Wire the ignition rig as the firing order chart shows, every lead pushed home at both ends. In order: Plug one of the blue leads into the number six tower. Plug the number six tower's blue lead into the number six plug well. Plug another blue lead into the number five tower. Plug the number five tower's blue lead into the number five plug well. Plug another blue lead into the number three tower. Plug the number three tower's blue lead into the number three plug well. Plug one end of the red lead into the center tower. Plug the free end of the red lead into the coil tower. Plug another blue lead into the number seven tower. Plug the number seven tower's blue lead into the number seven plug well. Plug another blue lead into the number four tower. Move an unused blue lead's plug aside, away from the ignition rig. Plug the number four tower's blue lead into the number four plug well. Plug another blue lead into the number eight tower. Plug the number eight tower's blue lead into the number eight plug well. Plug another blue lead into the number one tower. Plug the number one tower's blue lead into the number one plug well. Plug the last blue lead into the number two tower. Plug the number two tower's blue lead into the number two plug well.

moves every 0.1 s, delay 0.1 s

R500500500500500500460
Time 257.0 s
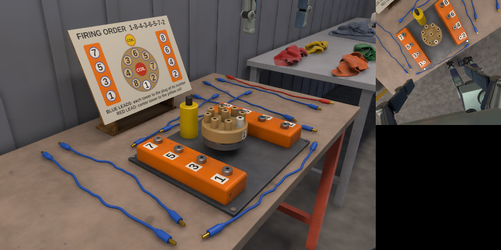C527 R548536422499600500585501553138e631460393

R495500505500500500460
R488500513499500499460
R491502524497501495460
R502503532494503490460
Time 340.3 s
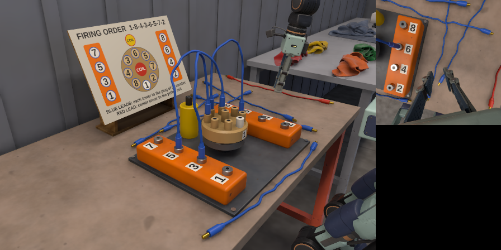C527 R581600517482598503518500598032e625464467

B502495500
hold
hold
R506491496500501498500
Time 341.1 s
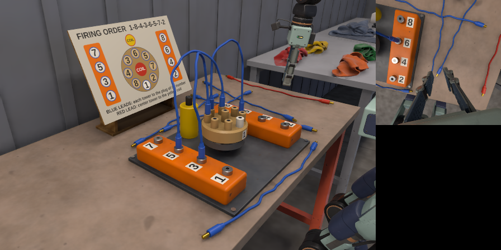C527 R589592516491600502521500598032e632462464

R539487501500506483500
R536499505502507482500
R532508508503507481500
R529515510502506481500
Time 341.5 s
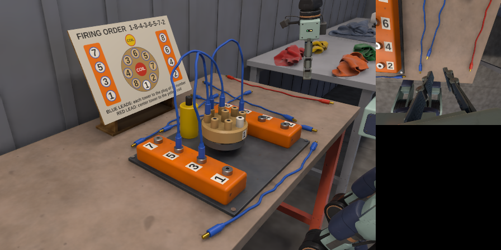C527 R607588517519598504531490595032e633461462

R527519513502505482500
R528521517500505482500
R528521521498505483500
R527522527494505484500
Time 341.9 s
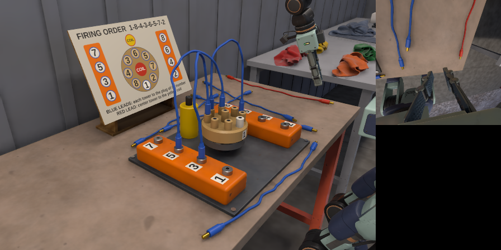C527 R618596523542591502534482592032e619467468

R526521530492506486500
R523519533490507488500
R521517534488508490500
R521517535487509491500
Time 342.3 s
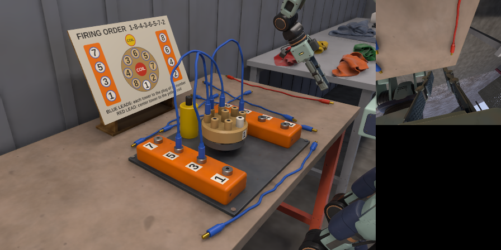C527 R629606539560578482542489590032e599488492

R521518535488509491500
R519520532489508492500
R518523528490507493500
R514522518493505496500
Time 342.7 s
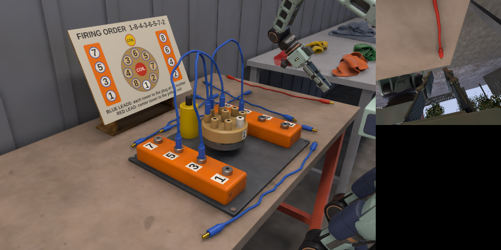C527 R638614553565565461552499585032e599512514

R508517507497503498500
R503509502
hold
R500500500
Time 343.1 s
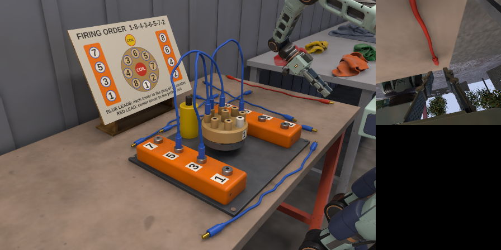C527 R640619555565562457555501584032e600519519

hold
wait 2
R500500501
hold
R501500501
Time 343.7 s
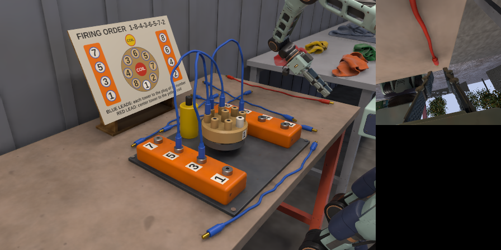C527 R640619555565563457555500584032e600518518

hold
hold
hold
R500506500
R499512500500501500500
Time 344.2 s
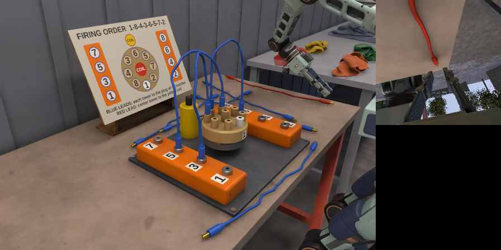C527 R640619555565563457555500584032e600519519

R499515500
R500515500500501500500e497513503
R500514500
R500511500
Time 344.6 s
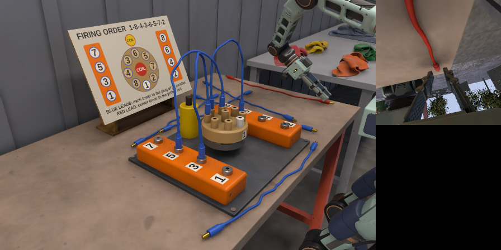C527 R640626555565562456556500583032e599525520

R500506500500500500500
hold
hold
R500500500500500500468
